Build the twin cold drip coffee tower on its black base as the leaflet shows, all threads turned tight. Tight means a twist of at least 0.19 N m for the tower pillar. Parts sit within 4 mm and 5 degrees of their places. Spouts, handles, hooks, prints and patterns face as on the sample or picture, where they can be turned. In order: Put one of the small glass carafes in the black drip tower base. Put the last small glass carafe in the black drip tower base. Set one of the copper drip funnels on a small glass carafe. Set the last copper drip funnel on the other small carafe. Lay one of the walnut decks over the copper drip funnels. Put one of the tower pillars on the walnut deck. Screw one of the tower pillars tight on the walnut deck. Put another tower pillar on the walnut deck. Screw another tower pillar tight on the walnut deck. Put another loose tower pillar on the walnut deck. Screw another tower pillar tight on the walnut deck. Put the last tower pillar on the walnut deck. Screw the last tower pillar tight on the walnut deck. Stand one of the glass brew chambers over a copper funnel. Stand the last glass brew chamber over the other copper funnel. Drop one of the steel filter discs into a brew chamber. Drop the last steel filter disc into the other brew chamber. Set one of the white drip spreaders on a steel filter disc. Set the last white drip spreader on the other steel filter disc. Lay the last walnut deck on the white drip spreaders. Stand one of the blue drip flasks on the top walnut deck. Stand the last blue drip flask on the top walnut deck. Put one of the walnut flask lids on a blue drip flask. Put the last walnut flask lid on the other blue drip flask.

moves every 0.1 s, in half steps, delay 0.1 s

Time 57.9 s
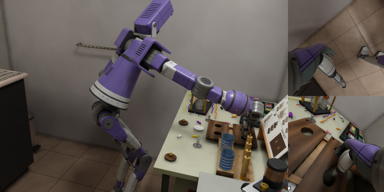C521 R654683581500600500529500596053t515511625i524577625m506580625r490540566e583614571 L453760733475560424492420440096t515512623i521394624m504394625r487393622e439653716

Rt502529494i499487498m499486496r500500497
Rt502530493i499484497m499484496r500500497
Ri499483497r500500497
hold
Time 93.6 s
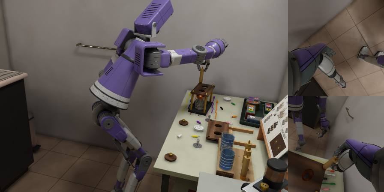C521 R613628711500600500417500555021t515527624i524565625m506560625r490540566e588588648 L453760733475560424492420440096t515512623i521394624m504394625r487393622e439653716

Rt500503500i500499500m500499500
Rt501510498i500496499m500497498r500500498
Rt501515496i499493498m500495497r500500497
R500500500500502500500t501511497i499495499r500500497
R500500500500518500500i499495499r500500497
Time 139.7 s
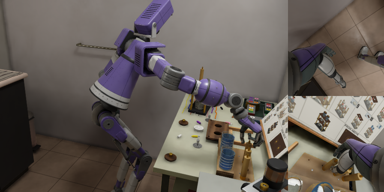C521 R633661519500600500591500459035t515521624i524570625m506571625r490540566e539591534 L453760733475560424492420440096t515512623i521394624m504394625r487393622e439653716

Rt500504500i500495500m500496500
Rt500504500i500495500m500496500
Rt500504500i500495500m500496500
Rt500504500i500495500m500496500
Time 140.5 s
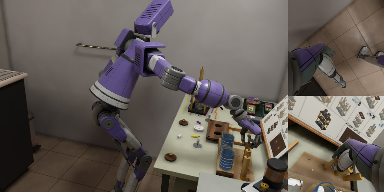C521 R633663519501600500591499459020t515527625i524560626m506562625r490540566e539591534 L453760733475560424492420440096t515512623i521394624m504394625r487393622e439653716

Rt501515496i499493498m500497498r500500497
Rm500496498
Ri499493498m500495498r500500497
R500498500t502512497m500494498r500500497
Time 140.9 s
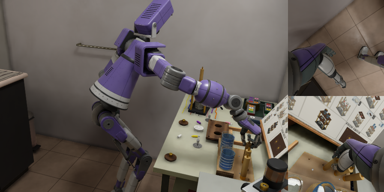C521 R633663519500600500591499459018t515529624i524560625m506563625r490540563e539591534 L453760733475560424492420440096t515512623i521394624m504394625r487393622e439653716

R500494500
R500490500r500500497
R500484500
R501476504i498493498r500501497e491504496
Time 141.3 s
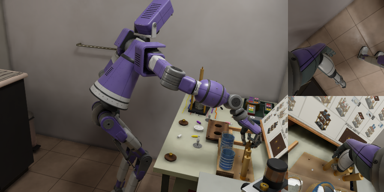C521 R633662519501600500591499459018t515529624i525560626m506563625r490540560e539591534 L453760733475560424492420440096t515512623i521394624m504394625r487393622e439653716

R500462516500496500500e486504495
R501452533500488500500t502514496i498492497m500494497e484504496
R500458562500478500500t502515496i498491497m500493497r500501499
R500468593500468500500t503517495i498490497m500492497
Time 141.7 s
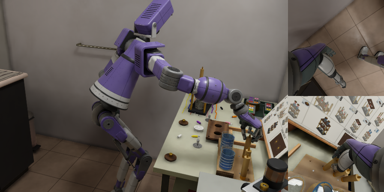C521 R633655522501600500593499463018t515529624i524560626m506562625r490541557e536592533 L453760733475560424492420440096t515512623i521394624m504394625r487393622e439653716

R501476610500462500500r500501499
R500478608501462502500r500501499
R501480610501462502500
R499478612502460499500e515502502
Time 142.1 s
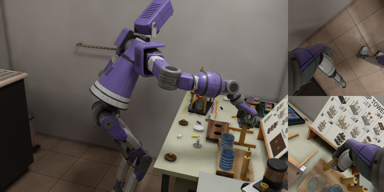C521 R633649542501600500599499486017t515529624i524560626m506562625r490543556e535591533 L453760733475560424492420440096t515512623i521394624m504394625r487393622e439653716

R501478612502460499500e522504504
R501476610500462500500e529502507
R501478612501460502500
R501478610501462502500
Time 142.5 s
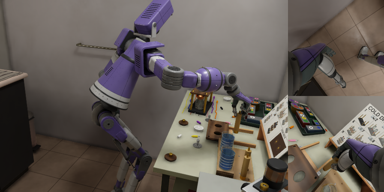C521 R633644565501600500599499514017t515529624i524560626m506562625r490543555e539591534 L453760733475560424492420440096t515512623i521394624m504394625r487393622e439653716

R501476612502460499500
R501478610502462499500
R501478610500462500500
R501478610500462500500
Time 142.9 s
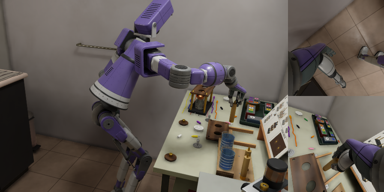C521 R633640588501600500591499541017t515529624i524560626m506562625r490543555e549590537 L453760733475560424492420440096t515512623i521394624m504394625r487393622e439653716

R501476612500460500500
R500478608501462502500
R501476610502462501500
R501478612502462499500e567484548
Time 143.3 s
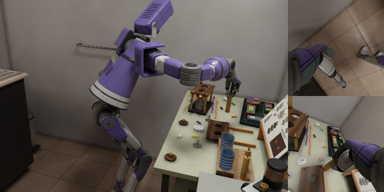C521 R633635611500600500576500565017t515529624i524560626m506562625r490543555e561589543 L453760733475560424492420440096t515512623i521394624m504394625r487393622e439653716

R501478610500462500500e566478553
R501476610500462500500
R501478610500462500500
R501476610502462499500
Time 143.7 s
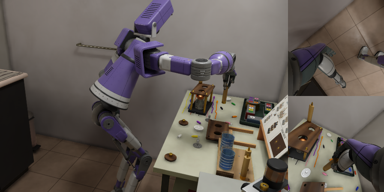C521 R633631634500600500556500583017t515529624i524560626m506562625r490543555e575585555 L453760733475559424492420440096t515512623i521394624m504394625r487393622e439653716

R501478610502462499500
R500478608500462500500
R499476612500460500500e551486596
R501478610500462500500e544484602
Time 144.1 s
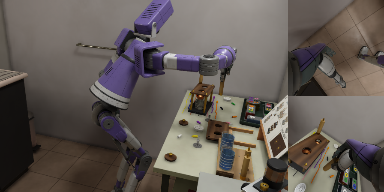C521 R634626657500600500531500595017t515529624i524560626m506562625r490543555e588583572 L453760733475560424492420440096t515512623i521394624m504394625r487393622e439653716

R501478610502462499500
R501476610501462498500
R500478608499462498500
R500478608500464500500
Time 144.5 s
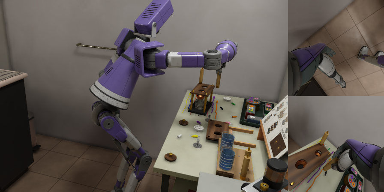C521 R634622679500600500503500600017t515529624i524560626m506562625r490543555e596582594 L453760733475560424492420440096t515512623i521394624m504394625r487393622e439653716

R500486593500468500500
R499494575502474499500
R501508541501486498500
R501516518499494498500
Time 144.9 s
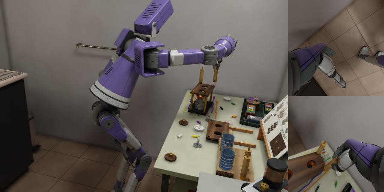C521 R633619699499600500480500598017t515529624i524560626m506562625r490543555e597582619 L453760733475560424492420440096t515512623i521394624m504394625r487393622e439653716

R501514504
R500506500500500500500
hold
hold
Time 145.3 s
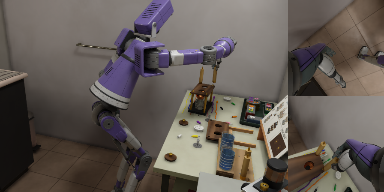C521 R633621701500600500477500597017t515529624i524560626m506562625r490543555e597583622 L453760733475560424492420440096t515512623i521394624m504394625r487393622e439653716

R500498500
hold
hold
R498502501501500504500
R498508499503500505500
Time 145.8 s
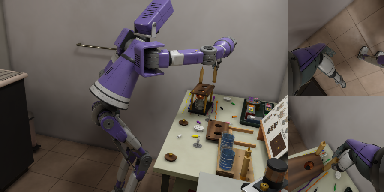C521 R634621701500600500477500597017t515529624i524560626m506562625r490543555e597583622 L453760733475560424492420440096t515512623i521394624m504394625r487393622e439653716

R498514499503500505500
R499516498e500502494
R500516500
R500514500
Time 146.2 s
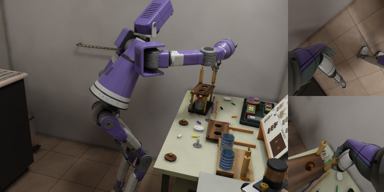C521 R633624701497600502477498597017t515529624i524560626m506562625r490543555e597584621 L453760733475560424492420440096t515512623i521394624m504394625r487393622e440653716

R500518500
R500516500500504500500
R500510500499522498500
R500502500499542498500
